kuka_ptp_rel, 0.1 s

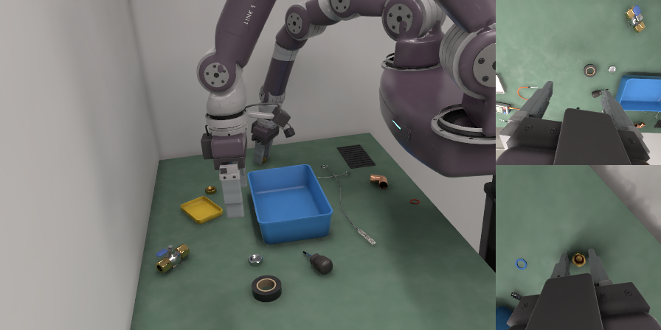R joints 45 78 21 54 21 13 -37, 434 -542 818, 23 -11 -97, -47 -88 -1, 38. L joints -5 27 21 101 0 31 5, 442 154 1071, 0 0 -100, 0 -100 0, 94. Torso joints 866. Base. Camera 349 881 1476, 8 -90 -43, -99 -5 -10

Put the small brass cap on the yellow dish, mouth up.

R: PTP_REL {A1 -0.19, A2 0.03, A3 -0.09, A4 0.35, A5 -0.81, A6 -0.63, A7 0.82}
R: GRIP(33.0)
